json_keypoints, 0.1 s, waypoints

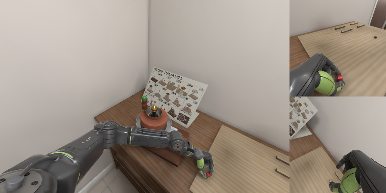R 518 -283 323, 0 0 -100, 100 9 0, 24, tips 15 20 124, 15 74 125, 6 43 74, -10 40 66, -21 39 59. L 435 -103 25, -36 -48 -80, -80 60 0, 5, tips 16 -33 124, 16 -61 125, 7 -44 66, -10 -41 59, -21 -40 53. Base. Head 28 36. Camera 101 39 619, 72 38 -58, 47 -89 0
{"right": {"points": [518.5, -282.8, 443.4, 496.6, -284.8, 323.4, 540.4, -280.8, 323.3], "thumb": [15.2, 19.6, 124.5], "index": [15.2, 74.1, 125.3], "middle": [6.0, 43.2, 73.8], "ring": [-9.7, 40.3, 65.9], "little": [-21.2, 38.8, 59.3]}, "left": {"points": [477.8, -45.6, 121.2, 425.2, -96.0, 25.1, 444.8, -110.7, 25.1], "thumb": [15.9, -32.6, 123.8], "index": [15.5, -60.7, 125.0], "middle": [6.6, -43.6, 65.5], "ring": [-9.7, -40.6, 59.0], "little": [-21.2, -40.3, 53.4]}, "base": [0.0, 0.0, 0.000], "head": [0.484, 0.621]}

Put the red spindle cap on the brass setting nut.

{"right": {"points": [518.0, -282.2, 443.8, 496.2, -284.3, 323.8, 540.0, -280.3, 323.8], "thumb": [15.3, 19.4, 124.5], "index": [15.1, 73.8, 125.2], "middle": [6.2, 43.4, 72.7], "ring": [-9.8, 40.3, 65.8], "little": [-20.9, 38.9, 59.0]}, "left": {"points": [478.8, -50.9, 153.2, 429.7, -99.3, 54.4, 445.5, -111.5, 54.6], "thumb": [16.0, -37.0, 122.6], "index": [16.7, -56.8, 123.5], "middle": [6.6, -44.6, 65.5], "ring": [-9.7, -41.7, 58.0], "little": [-21.2, -41.3, 52.4]}, "base": [0.0, 0.3, 0.000]}
